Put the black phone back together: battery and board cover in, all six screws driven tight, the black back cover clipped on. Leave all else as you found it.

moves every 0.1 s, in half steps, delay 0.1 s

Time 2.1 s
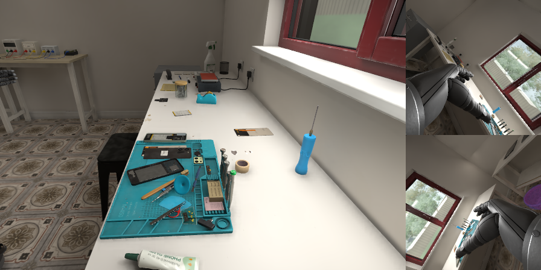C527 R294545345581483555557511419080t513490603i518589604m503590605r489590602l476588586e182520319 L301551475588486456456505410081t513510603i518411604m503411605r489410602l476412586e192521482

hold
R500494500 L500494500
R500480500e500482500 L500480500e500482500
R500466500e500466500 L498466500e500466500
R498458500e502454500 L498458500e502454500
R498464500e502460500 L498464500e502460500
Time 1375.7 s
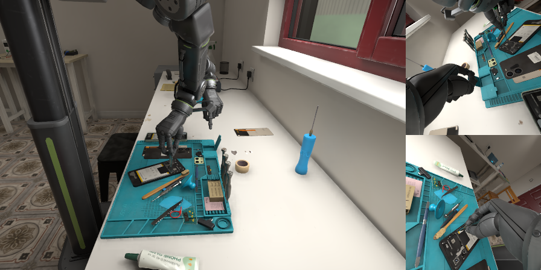C527 R478585394494600497442494419000t514533604i520544605m505547605r491535550l482534545e489484373 L506583447495600499462499592000t528435579i524411604m505467554r492468549l482469546e462491510

hold
R498500502502500498500l500500501
R498500500507500495500
R498500500509500495500r500500501
R498500500507500495500
R498498500505500497500
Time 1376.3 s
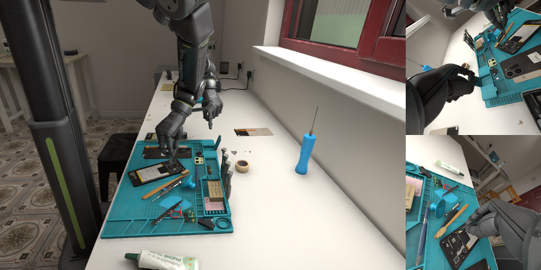C527 R478586394496600500442497419000t514533604i520544605m505547605r491535551l482534546e488484371 L506583447495600499462499592000t528435579i524411604m505467554r492468549l482469546e462491510

hold
R498498502
hold
hold
hold
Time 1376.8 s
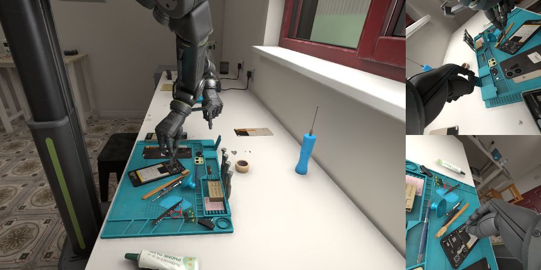C527 R478586394497600501442499419000t514533604i520544605m505547605r492535551l482534546e488483371 L506583447495600499462499592000t528435579i524411604m505467554r492468549l482469546e462491510

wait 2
Rt502504499
R498502500
R498504500
hold
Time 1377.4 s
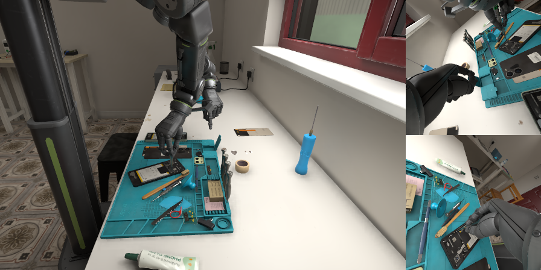C527 R478586394497600501442499419000t515533605i520544605m505547605r492535551l482534546e488484371 L506583447495600499462499592000t528435579i524411604m505467554r492468549l482469546e462491510

hold
hold
hold
R498500502
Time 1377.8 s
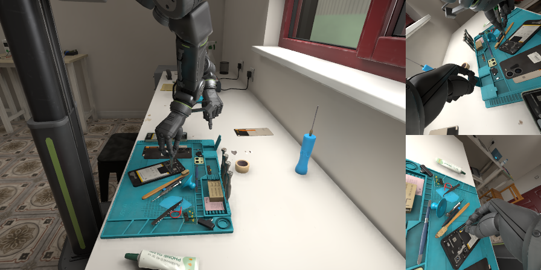C527 R478586394497600501442499419000t515533605i520544605m505547605r492535551l482534546e488484371 L505583447495600499462499592000t528435579i524411604m505467554r492468549l482469546e462491510

hold
hold
R498496502
R498494502t500504498
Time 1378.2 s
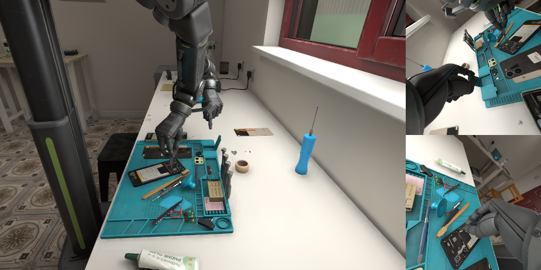C527 R478586394497600501442499419000t515533605i520544605m505547605r492535551l482534546e488484371 L505583447495600499462499592000t528435579i524411604m505467554r492468549l482469546e462491510

R498494502
R496494501
hold
hold
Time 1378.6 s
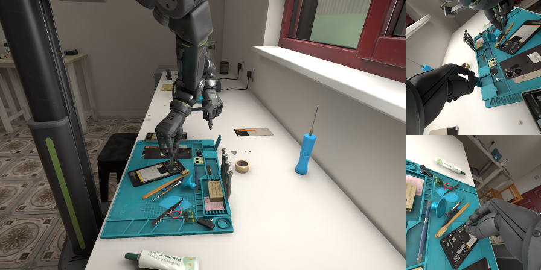C527 R478585394497600501442499419000t514533604i520544605m505547605r492535551l482534546e488483371 L506583447495600499462499592000t528435579i524411604m505467554r492468549l482469546e462491510

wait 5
R498500502
R500502500
R500504500
R498504500
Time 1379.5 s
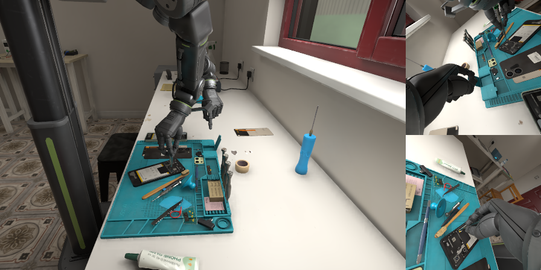C527 R478586394497600501442499419000t514533604i520544605m505547605r492535551l482534546e488483371 L506583447495600499462499592000t528435579i524411604m505467554r492468549l482469546e462491510

R498504502
hold
R498500502
hold
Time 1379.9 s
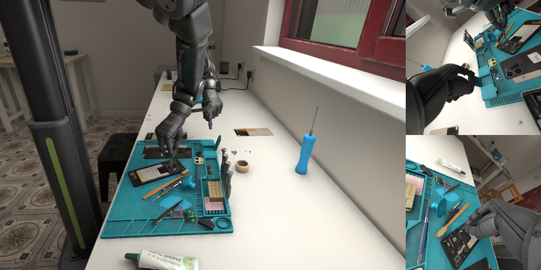C527 R478586394497600501442499419000t514533604i520544605m505546605r492535551l482534546e488484371 L505583447495600499462499592000t528435579i524411604m505467554r492468549l482469546e462491510

hold
hold
hold
hold
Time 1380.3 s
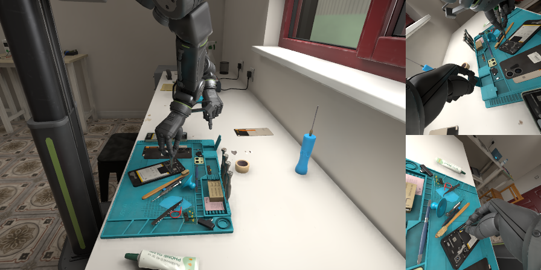C527 R478586394497600501442499419000t514533604i520544605m505546605r492535551l482534546e488484371 L505583447495600499462499592000t528435579i524411604m505467554r492468549l482469546e462491510

hold
R498502502
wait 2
Rt499504499
R498502500
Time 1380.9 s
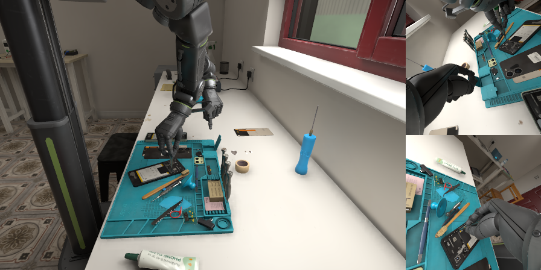C527 R478586394497600501442499419000t514533604i520544605m505546605r492535551l482534546e488484371 L505583447495600499462499592000t528435579i524411604m505467554r492468549l482469546e462491510

hold
hold
hold
hold
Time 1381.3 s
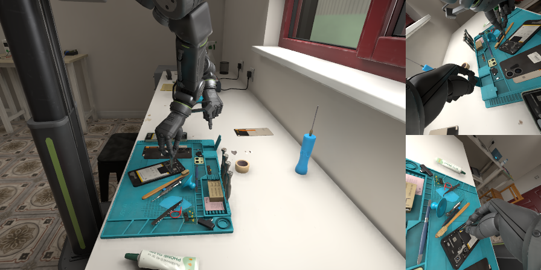C527 R478586394497600501442499419000t514532604i520544605m504546605r492535551l482534546e488484371 L505583447495600499462499592000t528435579i524411604m505467554r492468549l482469546e462491510

hold
R498502502500506500500
R498502502500514500500
R498502500500526500500
R498502500500536500500
R498502498500542500500
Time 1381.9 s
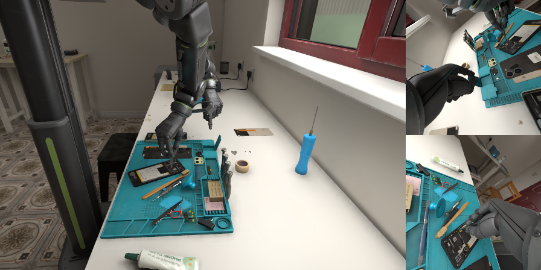C527 R478586394497600501435499424000t514532604i520544605m504546605r492535551l482534546e487484370 L505583447495600499462499592000t528435579i524411604m505467554r492468549l482469546e462491510

R498502500500544498500
R498502500500546498500
R498502500500546500500
R498502500500546500500
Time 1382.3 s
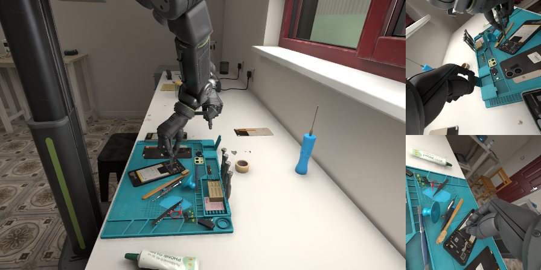C527 R478586394498600502419500442000t513532604i520543605m504547605r492535551l482534546e485484367 L505583447495600499462499592000t528435579i524411604m505467554r492468549l482469546e462491510

R498502500500546500500t502504499i499500500
R496502499500546500500
R496502499500546500500
R496502499500546500500
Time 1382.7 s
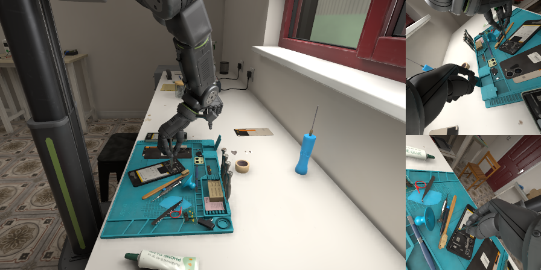C527 R478586394498600502407499464000t513532604i519543605m504547605r492535551l482534546e483484363 L505583447495600499462499592000t528435579i524411604m505467554r492468549l482469546e462491510

R498502500500544500500
R498502500500538500500
R498502500500530500500
R498502500500520500500
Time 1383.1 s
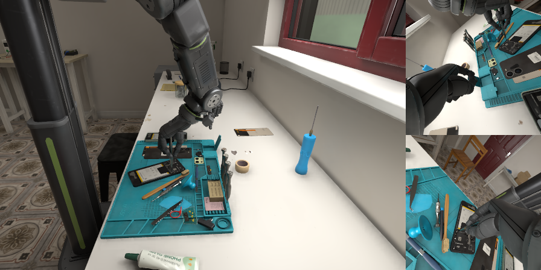C527 R478587394499600503401499486001t513532604i519543605m504547605r492535551l482534546e481484360 L505583447495600499462499592000t528435579i524411604m505467554r492468549l482469546e462491510

hold
hold
hold
R498498502
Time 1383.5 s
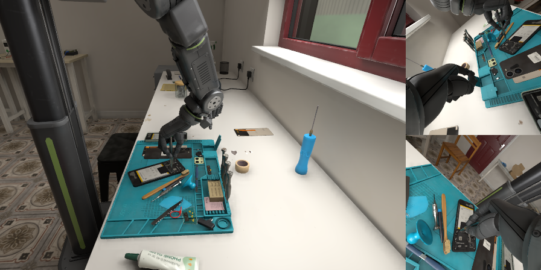C527 R478587393499600503400499493001t513532604i519543605m504547605r492535551l482534546e481484359 L505583447495600499462499592000t528435579i524411604m505467554r492468549l482469546e462491510

R498496502
R498492502
R498490502500496500500
R498490502500482500500
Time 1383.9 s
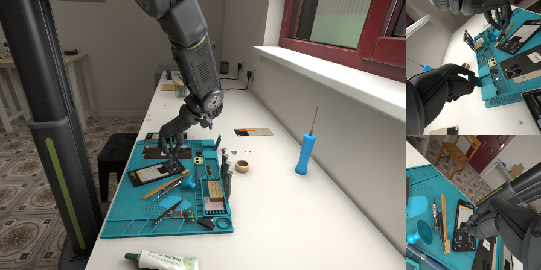C527 R478586393499600503400499492001t514532604i520544605m504547605r492535551l482534546e481483359 L506583446495600499462499592000t528435579i524411604m505467554r492468549l482469546e462491510

R498494502500464500500e515496519
R498498502500440500500
R497500504500420500500
R497500504500406500500
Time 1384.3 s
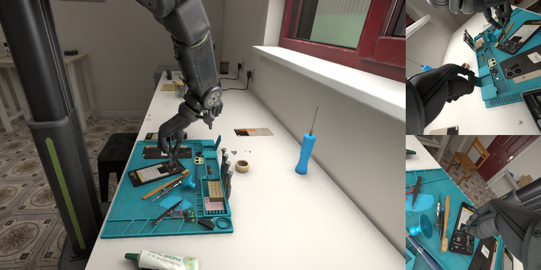C527 R478585393498600503406499466001t514532604i520544605m504547605r492535551l482534546e484483363 L506583447495600499462499592000t528435579i524411604m505467554r492468549l482469546e462491510

R497498506500404498500
R499498504500414498500
R497498504500430500500e520500538
R498500502498454500500
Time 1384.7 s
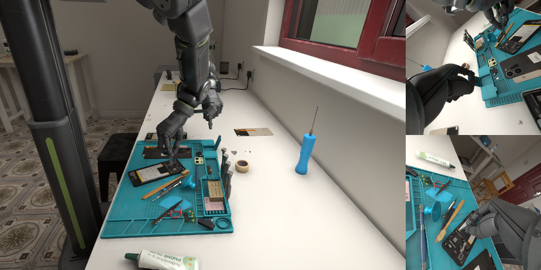C527 R478585394497600502434500425001t514532604i520544605m504547605r492535551l482534546e487483369 L505583447495600499462499592000t528435579i524411604m505467554r492468549l482469546e462491510

hold
hold
R498498502
hold
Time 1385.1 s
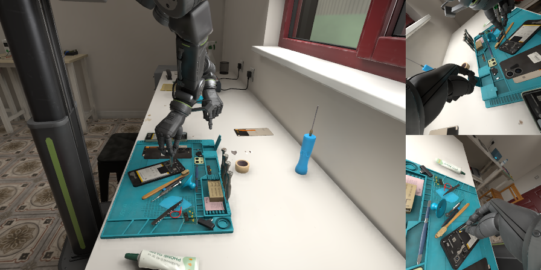C527 R478586394497600501442499419001t514532604i520544605m504547605r492535551l482534546e488483371 L506583446495600499462499592000t528435579i524411604m505467554r492468549l482469546e462491510

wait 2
R505498505500500498500
R515498510
R520500513
R520500513
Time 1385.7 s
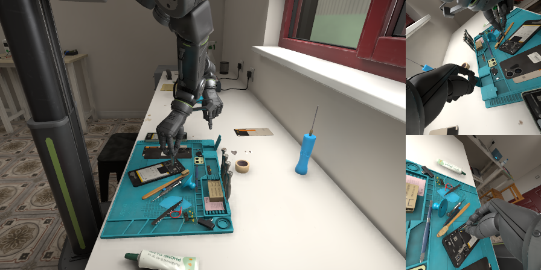C527 R480586395498600501442500419001t514532604i520544605m504547605r492535551l482534546e489483372 L505583447495600499462499592000t528435579i524411604m505467554r492468549l482469546e462491510

hold
hold
R502498502500500498500
hold
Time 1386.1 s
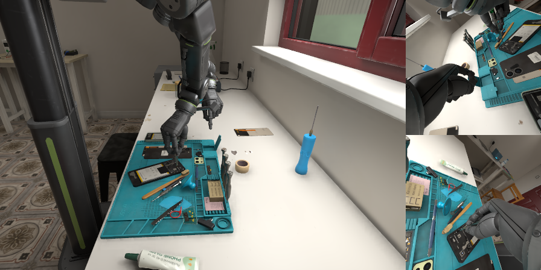C527 R482586396498600501442500419001t514532604i520544605m504547605r492535551l482534546e489483373 L506583447495600499462499592000t528435579i524411604m505467554r492468549l482469546e462491510

hold
R498500502
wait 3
R496498501
R496500501
R496502501
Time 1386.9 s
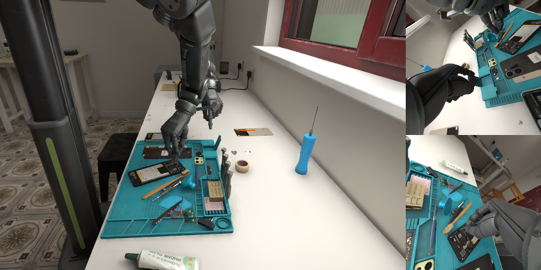C527 R482586396499600501442500419001t514532604i520544605m504547605r492535551l482534546e489483373 L506583447495600499462499592000t528435579i524411604m505467554r492468549l482469546e462491510

R498504502
hold
Rt499504498i500499500
R498500502
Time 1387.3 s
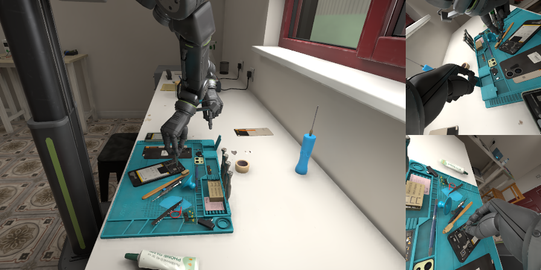C527 R482586396499600501442500419001t514532604i520544605m504547605r492535551l482534546e489484373 L505583447495600499462499592000t528435579i524411604m505467554r492468549l482469546e462491510

hold
hold
hold
hold
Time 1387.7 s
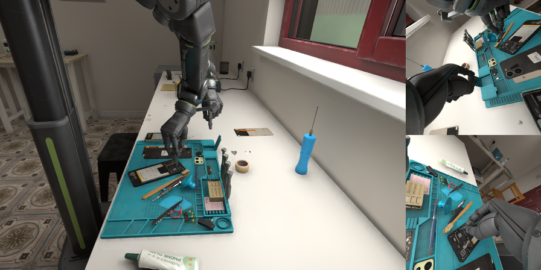C527 R482586396499600501442500419001t514532604i520544605m504547605r492535551l482534546e489484373 L505583447495600499462499592000t528435579i524411604m505467554r492468549l482469546e462491510

hold
hold
hold
hold
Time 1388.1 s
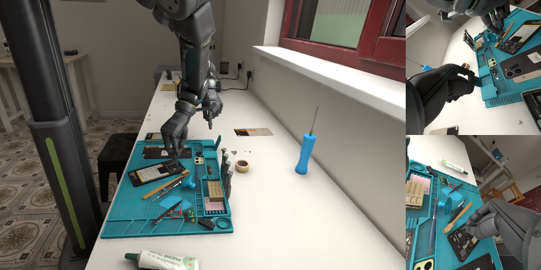C527 R482586396499600501442500419001t514532604i520544605m504547605r492535551l482534546e489484373 L505583447495600499462499592000t528435579i524411604m505467554r492468549l482469546e462491510

hold
hold
R498502500
hold
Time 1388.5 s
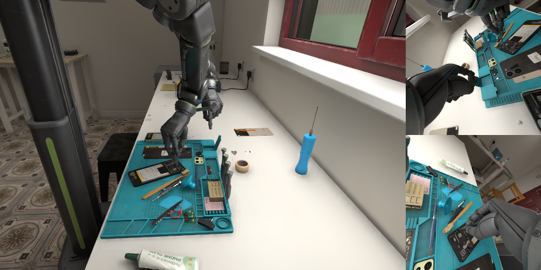C527 R482586396499600501442500419001t514532604i520544605m504547605r492535551l482534546e489484373 L505583447495600499462499592000t528435579i524411604m505467554r492468549l482469546e462491510

R498504500500502500500
R498504502500508500500
R498504502500516500500
R498502500500528500500
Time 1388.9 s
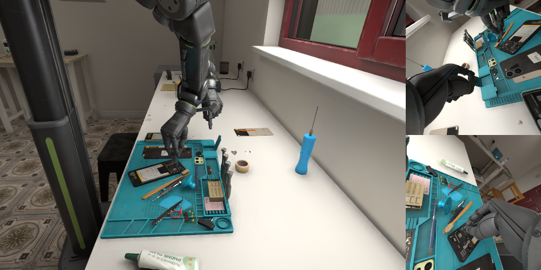C527 R482587396498600501440500420000t513532604i520544605m504547605r492535551l482534546e489484373 L505583447495600499462499592000t528435579i524411604m505467554r492468549l482469546e462491510

R498502500500536500500t501504500
R498502500500544500500
R498502500500548500500
R498502500500550500500
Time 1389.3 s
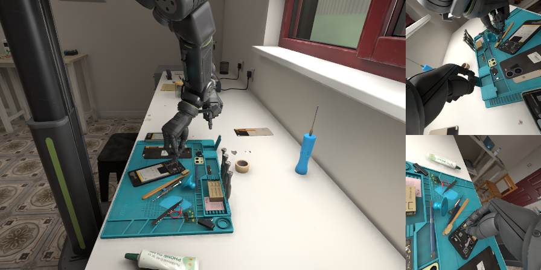C527 R482587396499600502426500433001t513532605i520543605m504547605r492535551l482534546e487484370 L505583447495600499462499592000t528435579i524411604m505467554r492468549l482469546e462491510

R498502498500548500500
R498502498500548500500
R498502500500548500500
R498500500500550500500
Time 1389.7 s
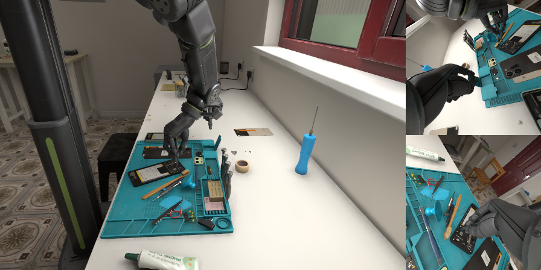C527 R482587396499600502411500455001t514532605i520543605m504547605r492535551l482534546e485485367 L505583447495600499462499592000t528435579i524411604m505467554r492468549l482469546e462491510

R498500500500550500500
R498500500500550500500
R498500500500550500500
R498500500500550500500
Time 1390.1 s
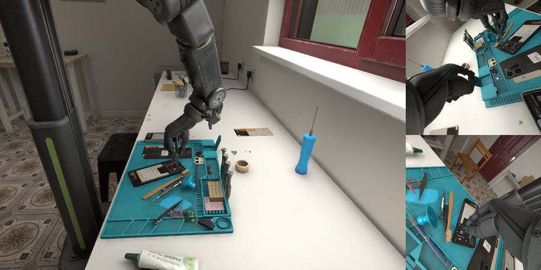C527 R482587396499600502402500481001t514532605i520544605m504547605r492535551l482534546e483485363 L505583447495600499462499592000t528435579i524411604m505467554r492468549l482469546e462491510

R498500500500550498500
R496502499500550500500
R498500500500550500500
R498500500500548500500
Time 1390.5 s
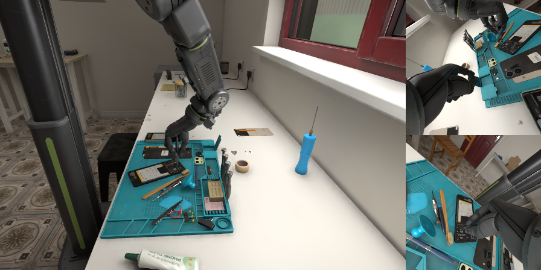C527 R482587396500600502400500508001t514532605i520544605m504547605r492535551l482534546e480484359 L505583447495600499462499592000t528435579i524411604m505467554r492468549l482469546e462491510

R498500500500548500500
R496500499500548500500
R496502499500550500500
R496502499500550498500
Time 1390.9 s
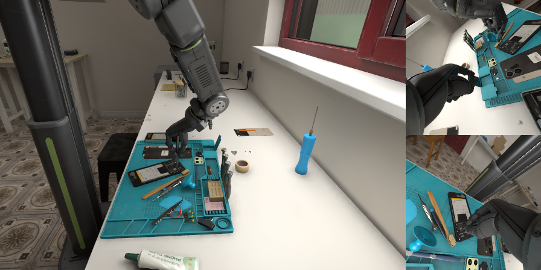C527 R482587395501600502406500534001t514532605i520544605m504547605r492535551l482534546e477484355 L505583447495600499462499592000t528435579i524411604m505467554r492468549l482469546e462491510

R496500499500550498500
R496500499500550500500t500505498
R498500502500548500500
R498500502500540500500
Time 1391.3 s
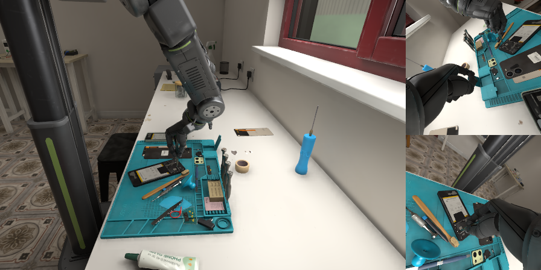C527 R482587395501600501419500558001t514532605i520544605m504547605r492535551l482534546e474483351 L505583447495600499462499592000t528435579i524411604m505467554r492468549l482469546e462491510

R498500502500532500500
R496500499500520500500
hold
hold
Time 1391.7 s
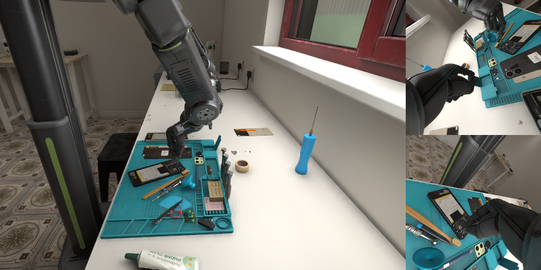C527 R482587395502600501430500571001t514532604i520544605m504547605r492535551l482534546e472482349 L505583447495600499462499592000t528435579i524411604m505467554r492468549l482469546e462491510

R498500502
hold
hold
hold
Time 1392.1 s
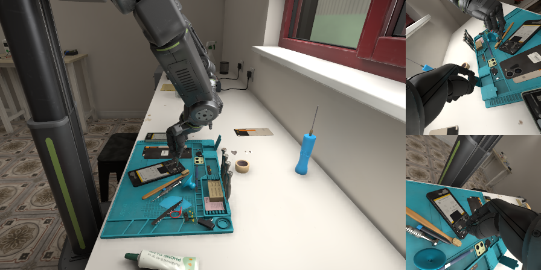C527 R482587395502600501430500572001t514532604i520544605m504547605r492535551l482534546e472482349 L505583447495600499462499592000t528435579i524411604m505467554r492468549l482469546e462491510

hold
hold
R498496502
R498494502
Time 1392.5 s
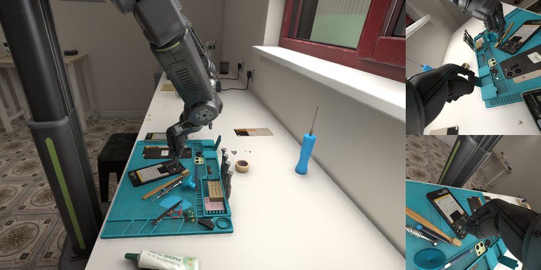C527 R482587395502600501430500572001t514532604i520544605m504547605r492535551l482534546e472482349 L505583447495600499462499592000t528435579i524411604m505467554r492468549l482469546e462491510

R498490502
R498486502500498500500
R498488502500484500500e513492506
R498492502500466500500
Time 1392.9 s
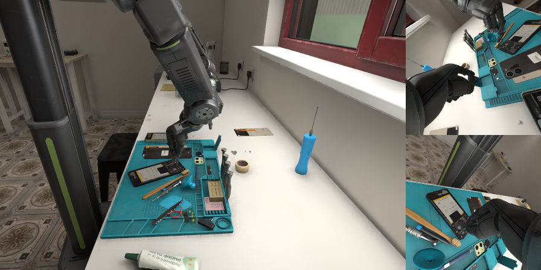C527 R482586395502600501430500571001t514532604i520544605m504547605r492535551l482534546e472481348 L506583446495600499462499592000t528435579i524411604m505467554r492468549l482469546e462491511

R498496502500446500500
R498498502500430500500t499504499
R500500502500414500500
R499500504500400500500
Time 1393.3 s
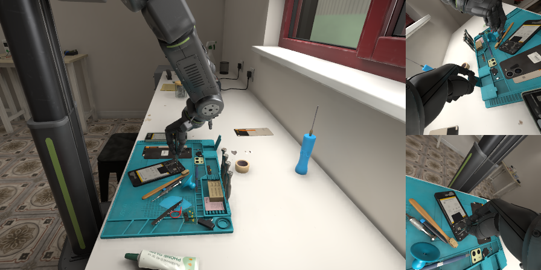C527 R482585395501600502412500547001t514532604i520544605m504547605r492535551l482534546e477482353 L506583447495600499462499592000t528435579i524411604m505467554r492468549l482469546e462491511

R499500504500386500500
R499498504498380500500
R499498504498378500500
R499498504498382500500e539500563
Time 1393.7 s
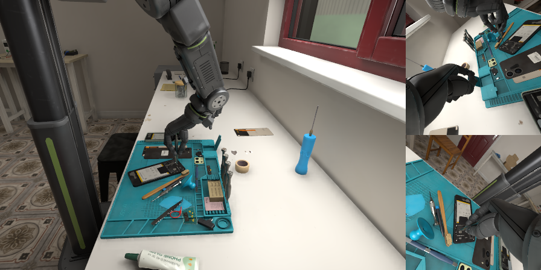C527 R482585395500600503401500488001t514532605i520544605m504547605r492535551l482534546e483484362 L506583447495600499462499592000t528435579i524411604m505467554r492468549l482469546e462491511

R499498504498394498500
R497498504498406500500
R497500504500422500500
R497500504500436500500
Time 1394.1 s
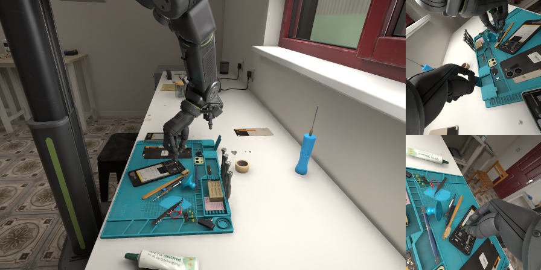C527 R482585396499600502424500435001t514532605i520544605m504547605r492535551l482534546e488483370 L506583447495600499462499592000t528435579i524411604m505467554r492468549l482469546e462491510

R498500502500458500500
hold
R498498502
hold
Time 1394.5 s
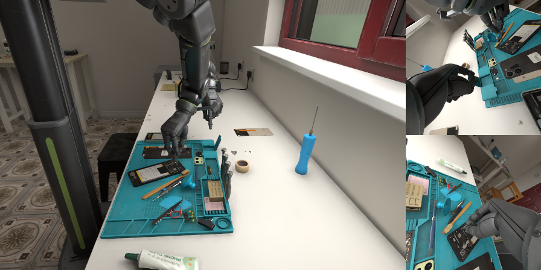C527 R482586396498600502441500419001t514532605i520544605m504547605r492535551l482534546e489484372 L506583447495600499462499592000t528435579i524411604m505467554r492468549l482469546e462491510

hold
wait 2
R498502502
R500504502
R499506504
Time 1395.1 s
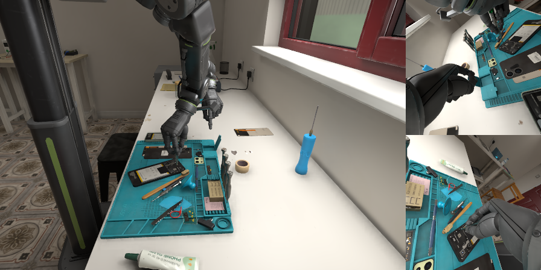C527 R482586396498600502441500419001t514532605i520544605m504547605r492535551l482534546e488484372 L506583447495600499462499592000t528435579i524411604m505467554r492468549l482469546e462491510

R500506502
R498504502
hold
hold
